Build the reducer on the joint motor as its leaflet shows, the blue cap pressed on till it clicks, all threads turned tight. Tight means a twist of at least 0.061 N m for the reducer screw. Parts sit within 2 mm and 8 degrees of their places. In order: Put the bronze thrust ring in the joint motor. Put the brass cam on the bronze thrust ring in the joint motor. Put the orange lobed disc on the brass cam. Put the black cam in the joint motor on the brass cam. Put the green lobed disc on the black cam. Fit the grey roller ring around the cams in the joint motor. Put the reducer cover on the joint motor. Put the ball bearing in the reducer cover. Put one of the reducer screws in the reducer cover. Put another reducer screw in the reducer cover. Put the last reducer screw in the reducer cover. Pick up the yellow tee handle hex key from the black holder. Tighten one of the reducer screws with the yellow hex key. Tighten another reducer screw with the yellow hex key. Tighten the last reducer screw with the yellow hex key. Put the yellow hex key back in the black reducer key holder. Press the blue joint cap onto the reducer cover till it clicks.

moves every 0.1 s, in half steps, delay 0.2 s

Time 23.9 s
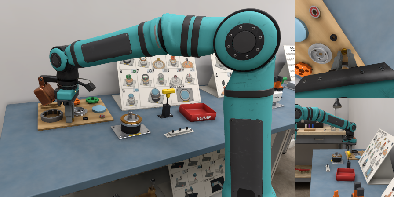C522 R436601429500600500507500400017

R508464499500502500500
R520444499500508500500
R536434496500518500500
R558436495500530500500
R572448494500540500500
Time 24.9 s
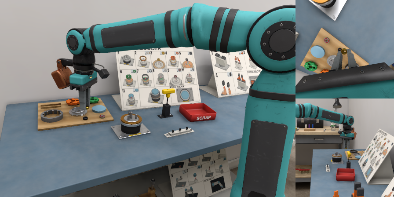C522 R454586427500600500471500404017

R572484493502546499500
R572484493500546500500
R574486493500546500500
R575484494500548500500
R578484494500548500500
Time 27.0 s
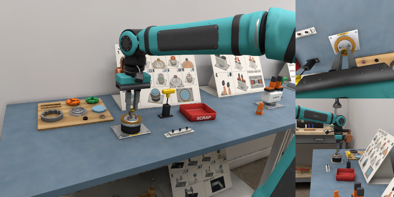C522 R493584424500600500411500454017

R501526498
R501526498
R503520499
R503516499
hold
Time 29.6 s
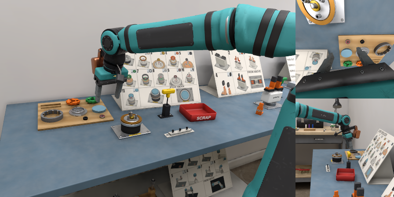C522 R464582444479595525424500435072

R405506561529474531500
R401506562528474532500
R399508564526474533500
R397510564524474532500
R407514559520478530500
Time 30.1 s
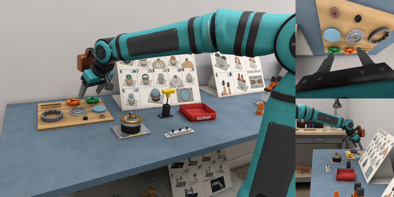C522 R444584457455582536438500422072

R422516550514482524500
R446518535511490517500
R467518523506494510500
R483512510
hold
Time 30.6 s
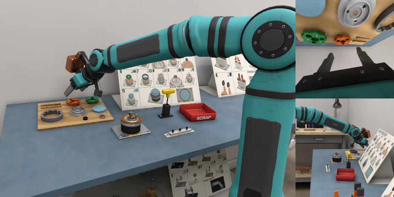C522 R426588467437568537449500414072

R500502500
hold
hold
hold
R502510499
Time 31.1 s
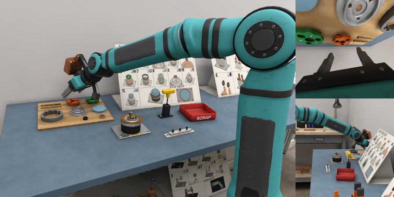C522 R425590468436567537450500414072

R502522499
R502530499
R502530499
R502526499
R502520499
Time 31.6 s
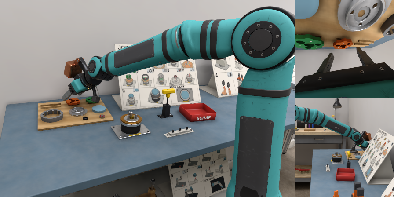C522 R425594468436567537450500414072

R502512499
hold
hold
hold
R503496501500500500460
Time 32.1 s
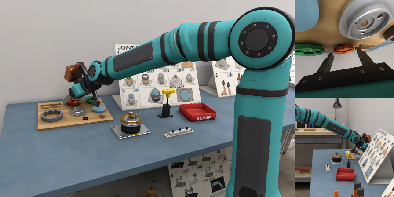C522 R425597468436567538450500414072

R503496501500500500460
R502496499500500500460
R502498499500500500490
R502492499500500500490
R502482499500500500490
R507464496
R517446490501502502500
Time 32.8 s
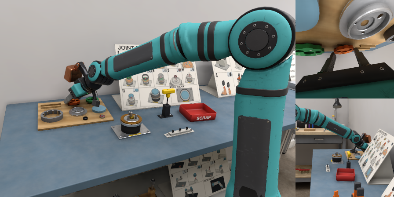C522 R425597468436567537450500414058

R539434475501504502500
R567434456500510500500
R591444441500514500500
R608458431500518500500
R615472428500520500500
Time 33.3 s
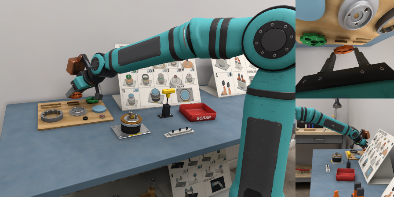C522 R432586464437567540447500415058

R619480426500522500500
R619484426499522498500
R621484424499522498500
R621484423499522498500
R619484424500522500500
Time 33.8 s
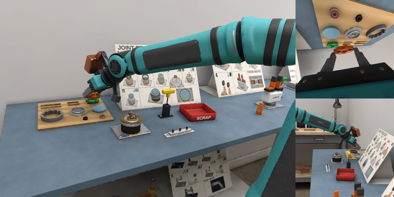C522 R456581448443567549435500424058

R618486424500522500500
R613488426500520500500
R605492431499516499500
R591498442500512497500
R570506454500510497500
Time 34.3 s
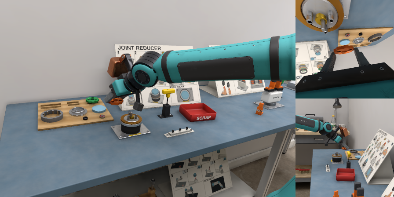C522 R480578433451566557424499435058

R546512468
R526512483
R512508491
hold
hold
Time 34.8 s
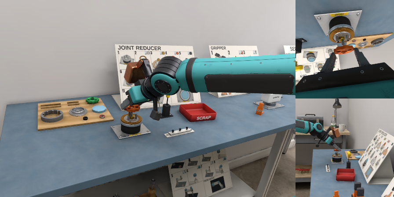C522 R492580425455567559421500439058

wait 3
R498500499
hold
hold
R500498497
hold
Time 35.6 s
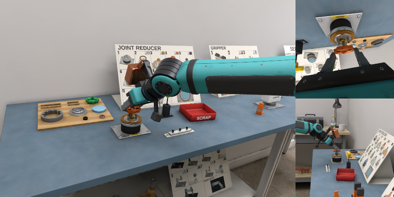C522 R492580425455567559421500439058

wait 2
R500506500
R500516500
R500524500
R501526498
R501528498
R500526497
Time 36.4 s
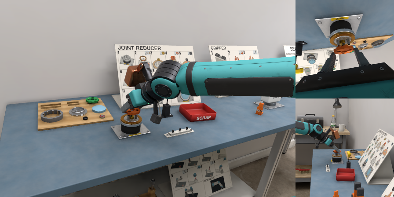C522 R492583425455567559421500439058

R498522499
R501516498
hold
R501504498
hold
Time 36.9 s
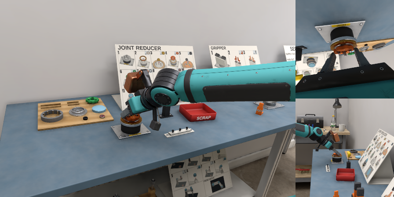C522 R492588425455567559421500439058

hold
R498500499500500500511
hold
hold
R501498498
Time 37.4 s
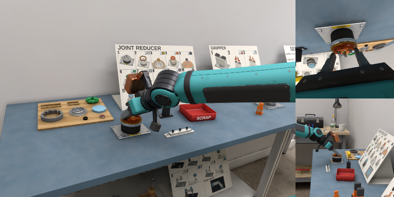C522 R492588425455567559421500439068

R501492498
R501482498
R501466498
R501448498
R490446503497506498500
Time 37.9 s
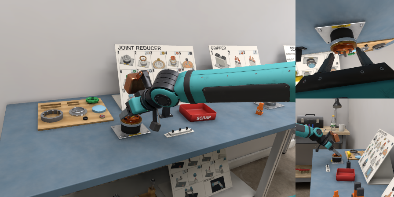C522 R492587425455567559421500439069

R469456511491514496500
R452478517484524491460
R446496520479532488460
R447506518477536487469
R453510516475538487500
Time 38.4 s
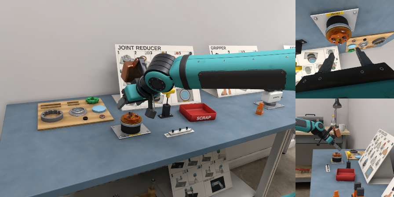C522 R486579427465573558414499449035

R455512513474538489500
R458514510474538490500
R460514508473538492500
R461512509471538493500
R463512509471538492500
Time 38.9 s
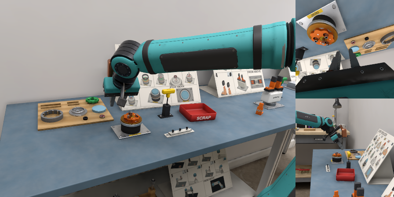C522 R477582430484584551404499472025

R462512509471538494500
R460512508472538498500
R459510507472538500500
R458510507472536501500
R456512507470536503500
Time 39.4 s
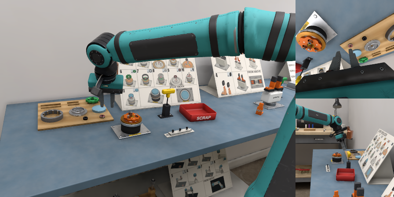C522 R468585432500594534400500500025

R454514508470538504500
R453514508471538506500
R449516510473538507500
R447520511473536509500
R451526511478532509500
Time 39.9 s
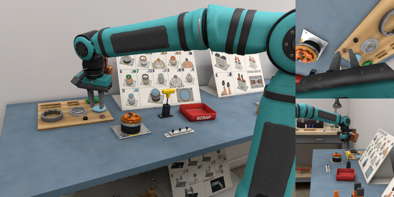C522 R458588433504599513404500527025

R462526508486522508500
R478520505
hold
R498502501
hold
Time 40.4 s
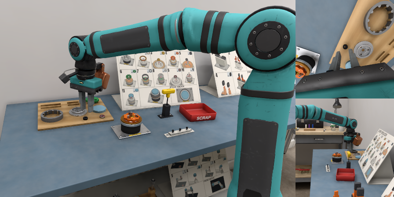C522 R450593435500600500410500544025

R502498499498500501500
hold
hold
R502510499
R502522499500498500500
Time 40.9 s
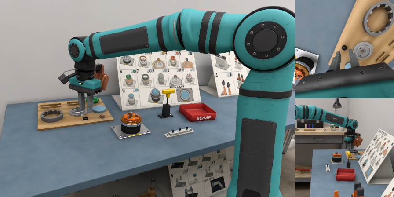C522 R449594435500600500410500544025

R502532499
R503530501
R503526501
R503520501
R502512499
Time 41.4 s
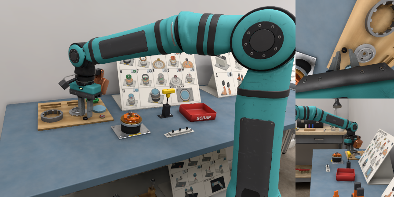C522 R449599436500600500410500543025

hold
hold
R502498499500500500474
hold
hold
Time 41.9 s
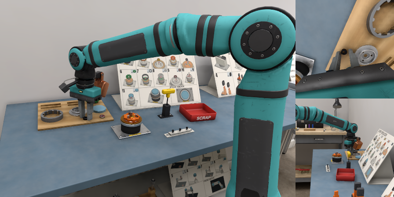C522 R449601435500600500410500543024

hold
R504496498
R504488498
R504476500501498502500
R510456497501496502500
R522440494500490500500
R539434488500480500500
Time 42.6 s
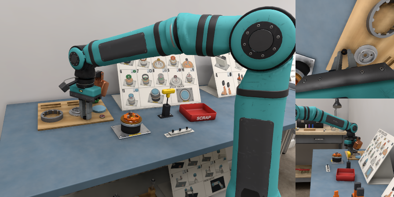C522 R449599435500600500410500543017

R553440485500468500500
R562452483500460500500
R565462481500456500500
R565470481500456500500
R566476482500456500500
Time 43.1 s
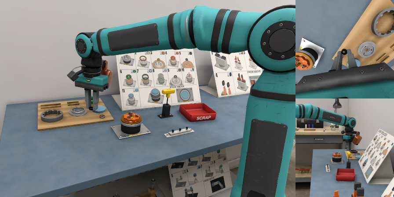C522 R460587432500600500402500521017

R566480482500456500500
R565482482500456500500
R564482483500458500500
R565482481500458500500
R568482481500456500500
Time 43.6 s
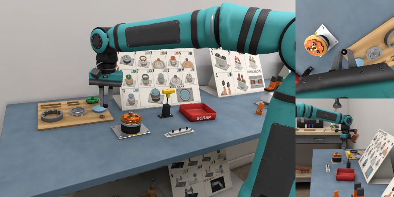C522 R472583429500600500400500492017

R572486480500456498500
R573488479500460498500
R569494480501466498500
R553502484500476500500
R538508488500486500500
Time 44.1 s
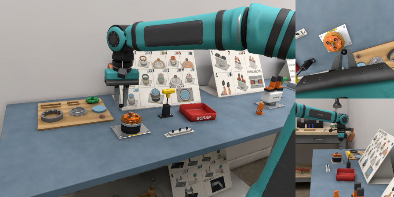C522 R486581425500600500407500462017

R520508494
hold
R504500497
hold
hold
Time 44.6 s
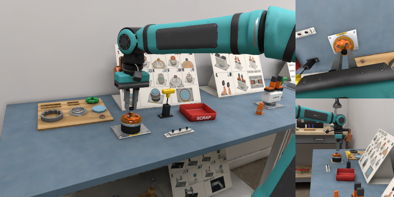C522 R492582424500600500411500454017

hold
R501504498
R503510499500498500500
R503514499
R503516499
R501518498
R501520498
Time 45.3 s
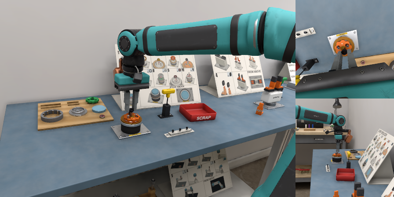C522 R492584423500600500411500454017

R501520498
R501516498
R501516498502500501500
hold
hold
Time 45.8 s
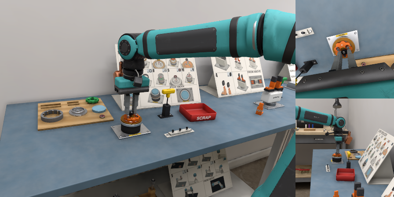C522 R492586423500600499411499454017

hold
R501512498
R501506498
R501502498
R501498498
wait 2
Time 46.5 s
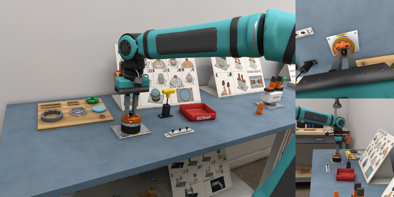C522 R492586423500600500411500453017

hold
R500498500
R500496500500502500500
hold
R499496502
R499500502
R499502502
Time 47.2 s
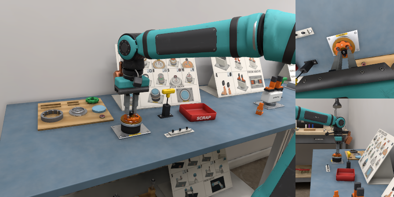C522 R492586423500600500411500454017

R500506500
R500508500
R500508500
R500508500
hold
R500504500
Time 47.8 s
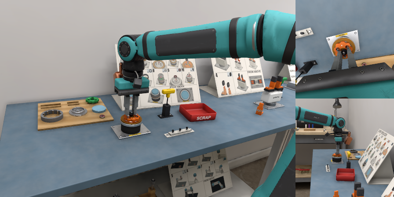C522 R492588423500600500411500454017

hold
hold
R500500500500500500510
R500500500500500500508
hold
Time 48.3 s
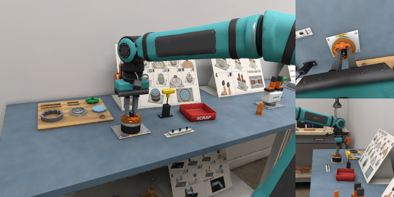C522 R492588423500600500411500454027

hold
R503494499
R503486499
R501474498
R501462498
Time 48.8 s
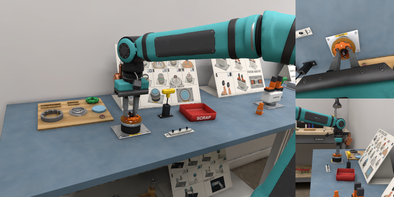C522 R492588424500600500411500454025

R489454512504500502500
R467452537511502505500
R442456565520504510540
R423468584527506514540
R416478592534506517539
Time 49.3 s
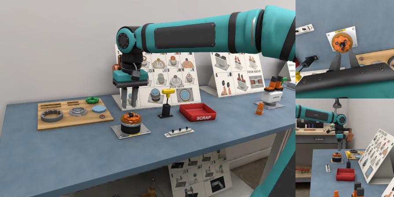C522 R488579429498600505411500455033

R416484595538506518500
R418486592540506519500
R421486589540506519500
R423488588542506519500
R423486588542506519500
